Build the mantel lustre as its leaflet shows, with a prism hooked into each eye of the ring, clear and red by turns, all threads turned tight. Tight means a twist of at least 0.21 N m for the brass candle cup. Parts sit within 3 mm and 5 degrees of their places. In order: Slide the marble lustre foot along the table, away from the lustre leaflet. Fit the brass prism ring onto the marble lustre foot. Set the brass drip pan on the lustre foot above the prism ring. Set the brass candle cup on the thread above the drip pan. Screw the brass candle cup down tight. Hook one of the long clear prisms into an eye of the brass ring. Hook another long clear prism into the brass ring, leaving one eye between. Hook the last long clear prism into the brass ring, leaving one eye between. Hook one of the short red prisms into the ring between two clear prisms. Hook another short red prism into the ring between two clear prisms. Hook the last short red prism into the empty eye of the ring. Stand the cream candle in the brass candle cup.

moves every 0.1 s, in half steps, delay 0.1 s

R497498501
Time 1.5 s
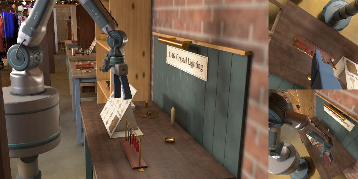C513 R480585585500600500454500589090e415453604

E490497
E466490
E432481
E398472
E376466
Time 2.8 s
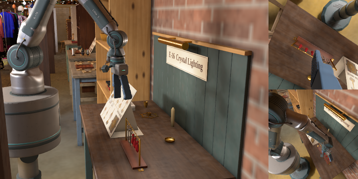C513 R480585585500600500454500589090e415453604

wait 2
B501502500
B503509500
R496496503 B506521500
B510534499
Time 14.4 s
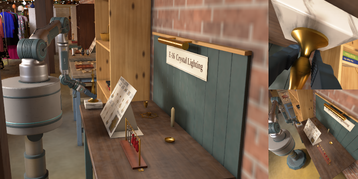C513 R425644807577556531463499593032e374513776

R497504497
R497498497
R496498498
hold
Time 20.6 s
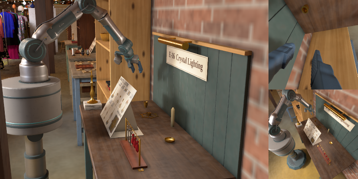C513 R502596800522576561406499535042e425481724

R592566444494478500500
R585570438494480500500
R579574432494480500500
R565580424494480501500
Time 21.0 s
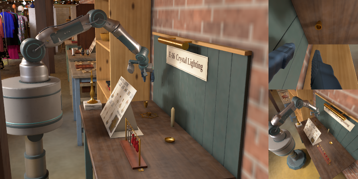C513 R521611788512580559402499520042e441501719

R549584416494482501500
R529586409494482499500
R511586406496482498500
R490582402496484498500
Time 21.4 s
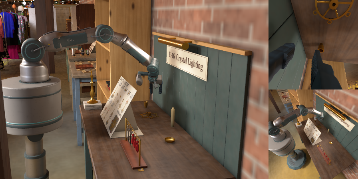C513 R531629770502582557400499505042e451522711

R476580403496486498500
R462570411494488498500
R457560421494490500500
R464542443496492500500
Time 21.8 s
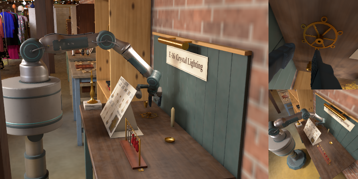C513 R526645751497584554400500495042e455530702

R474526461498494500500
R485512481
hold
hold
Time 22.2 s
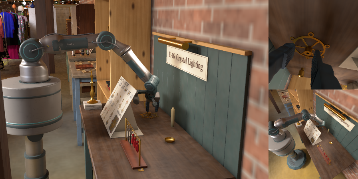C513 R522650744496584554400500492042e456531697

hold
hold
R496496502
R494496504
hold
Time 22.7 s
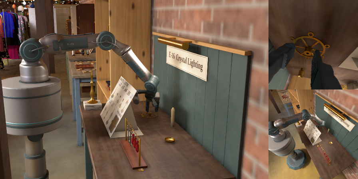C513 R522650744495584553400500492042e456531697

hold
hold
R495502516
R491510533
R490518547
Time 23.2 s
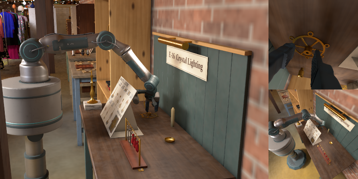C513 R522651745495584553400500492042e456531698

R492522550
R495526542
R498526532500500498500
R498524520
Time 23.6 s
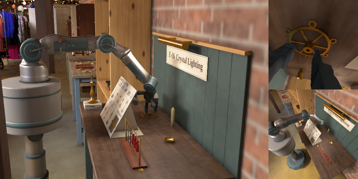C513 R521656755495585553400499492042e455536704

R501516512
R500508504
hold
hold
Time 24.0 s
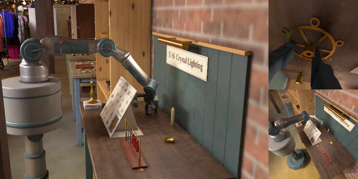C513 R521660758495585553400500492042e455541705

R496498500500500500475
hold
hold
hold
hold
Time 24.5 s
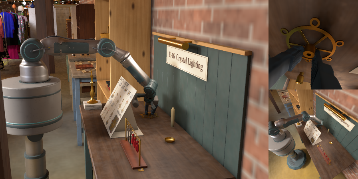C513 R521660758495585553400500492023e455542705

hold
R498472502500500500493
R497446508500500500504
R501424538
R500422572
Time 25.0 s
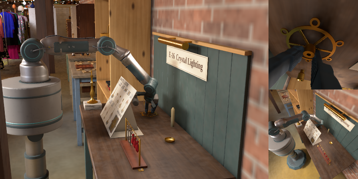C513 R522655758496584553400500492023e455537705

R504432607
R505444623
R498452628500498500500
R490448628
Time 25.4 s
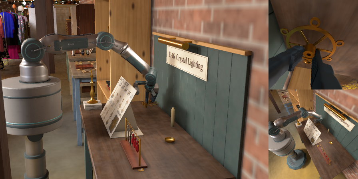C513 R523641781495585553400499492023e451535719

R472442620
R453438612502498498500
R430432597
R409434578500498500500
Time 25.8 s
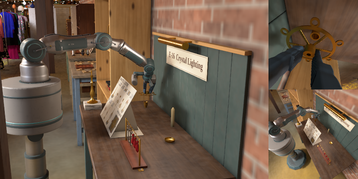C513 R516630805494585553400500490023e444529731

R394430556500498502500
R386430535
R382426513500496502500
R382422495
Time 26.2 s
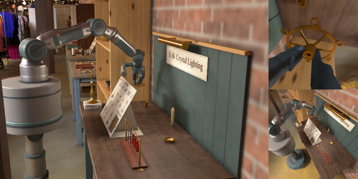C513 R498618816494585553401500490023e436511736

R386418474
R389418462500496502500
R395420450
R400422444
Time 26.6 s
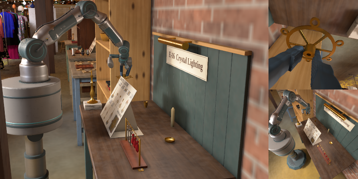C513 R474603812494585553401500489023e422485733

R408426441500498504500
R420432444
R439450455
R459466469500496502500
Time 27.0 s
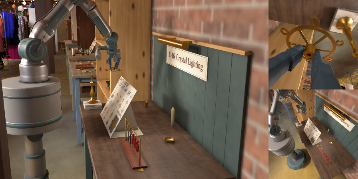C513 R455588801493584553401499488023e408466724

R479482486
R495492493
R500498498500500500500
hold
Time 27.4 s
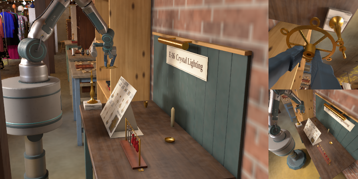C513 R450584798491585553401498486023e404462720

hold
hold
hold
R501496494
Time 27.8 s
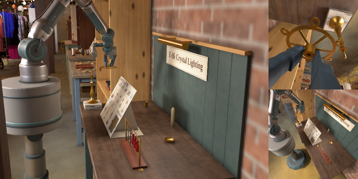C513 R450584798491585553401498487023e404462720

hold
hold
hold
R476496501
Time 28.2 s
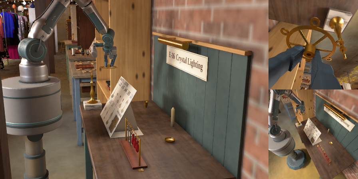C513 R450584797491585553401498487023e404462720

R449496508
R418496514
R401498518
R395502519
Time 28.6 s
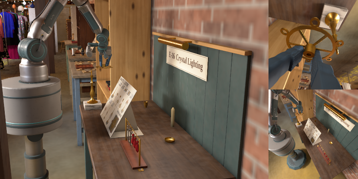C513 R439584800492585553401499487023e399460721

R403508518
R426516513
R453518506
R478512499
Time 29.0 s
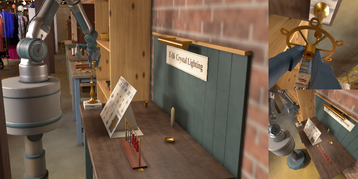C513 R421587804492585553401499487023e391457723

hold
hold
hold
hold
R496500498
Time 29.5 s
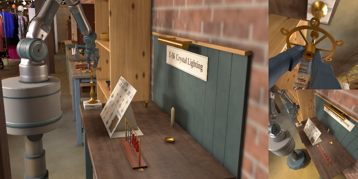C513 R420588804491585553401498487023e390457724

R494504499
R492508499500500498500
R494508497
R497508496
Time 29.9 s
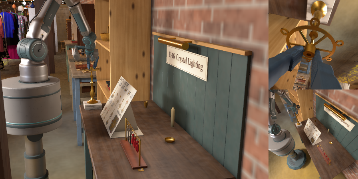C513 R419590804492585553401499487023e391458725

R499508496
R499508496
R499508496
R499510496
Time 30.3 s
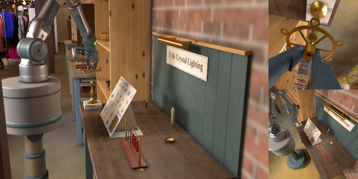C513 R419592804492585553401499487023e391459727

R499510496
R499510496
R499508496
R498508498
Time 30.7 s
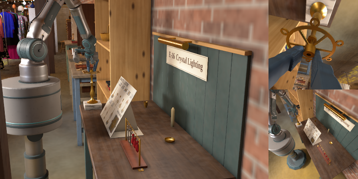C513 R419595804492585553401499487023e392460728

R498508498
R498508498
R499508496
R501508496
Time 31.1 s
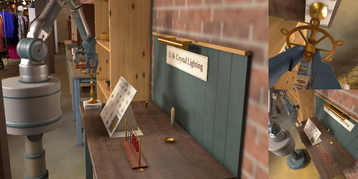C513 R418597804492585553401499487023e393462730

R501510496
R499508496
R499508496
hold
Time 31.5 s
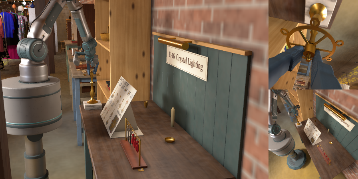C513 R419599804492585553401499487023e395463731

hold
hold
R498498498500500500519
hold
hold
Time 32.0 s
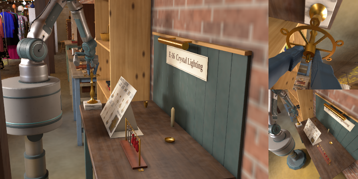C513 R419600804492585553401499487025e395463731

hold
hold
R497496496
R495496495
hold
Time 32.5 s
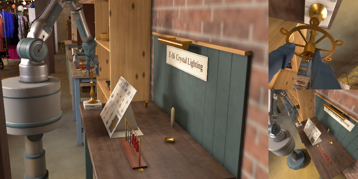C513 R418600804492585553401499487042e395463732

R496498498
hold
hold
R500474488
R503450478
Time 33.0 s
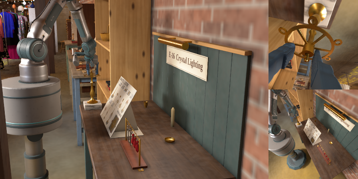C513 R418600804492585552401499487042e395463732

R523428461500502500500
R545424447500504500500
R575430435500508500500
R593442428502510502500
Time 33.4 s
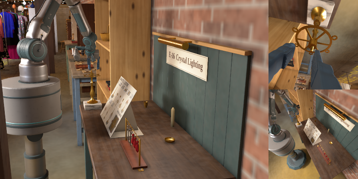C513 R422588798493585553401499488042e391456721

R599460415502512502500
R596472405500514500500
R588482396500516500500
R583490392502516500530
